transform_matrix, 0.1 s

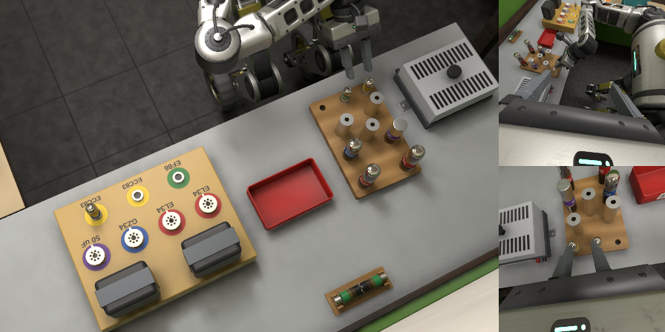R 411 -42 896, 65 3 -76, 5 -100 0, 34. L 258 157 1147, 13 -80 -59, -99 -10 -8, 110. Base. Camera 857 -545 1989, -29 17 -94, 41 91 4
right matrix: 0.758 0.050 0.650 0.411 0.039 -0.999 0.031 -0.042 0.651 0.001 -0.759 0.896; gripper: 0.034
left matrix: -0.008 -0.992 0.129 0.258 -0.597 -0.098 -0.796 0.157 0.802 -0.083 -0.591 1.147; gripper: 0.110
base: 0.000 0.000 0.000

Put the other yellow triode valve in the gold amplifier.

right matrix: 0.757 0.057 0.651 0.409 0.044 -0.998 0.036 -0.019 0.652 0.001 -0.758 0.888
left matrix: -0.008 -0.992 0.128 0.258 -0.596 -0.098 -0.797 0.157 0.803 -0.083 -0.590 1.147
